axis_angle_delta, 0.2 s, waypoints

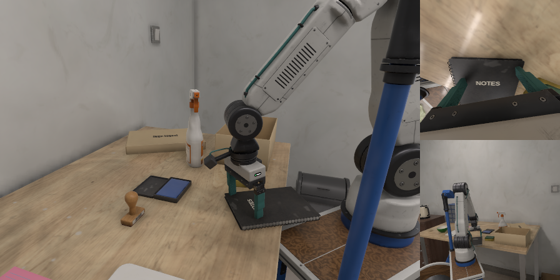R 395 292 26, 0 -10 -99, 100 2 0, 108. Camera -82 641 402, 84 -43 -34, -45 -89 2

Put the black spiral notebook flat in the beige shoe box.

position: -0.4 -1.3 -0.8; rotation: -0.16 -0.02 0.99 9.1; gripper: 10.8
